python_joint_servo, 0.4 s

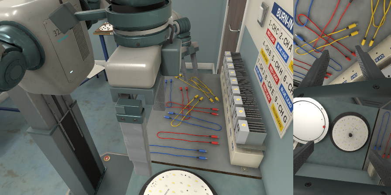R joints -22 132 31 121 -55 73 -135, 463 -330 474, 0 0 -100, 0 100 0, 128. L joints 67 71 -85 121 72 -60 8, 520 337 164, 23 -24 -94, 70 71 -1, 60. Torso joints 831. Base. Camera 522 -537 720, -22 75 -62, 97 21 -9
right.servo_j([-0.387, 2.313, 0.542, 2.109, -0.954, 1.269, -2.354])
right.gripper.move(0.128)
left.servo_j([1.165, 1.241, -1.490, 2.115, 1.259, -1.045, 0.132])
left.gripper.move(0.060)
torso.move(0.831)
base.move(0.000, 0.000, 0.000)

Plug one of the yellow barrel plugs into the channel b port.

right.servo_j([-0.386, 2.312, 0.541, 2.110, -0.954, 1.269, -2.353])
left.servo_j([1.079, 1.094, -1.474, 1.710, 1.499, -0.826, -0.449])
left.gripper.move(0.021)
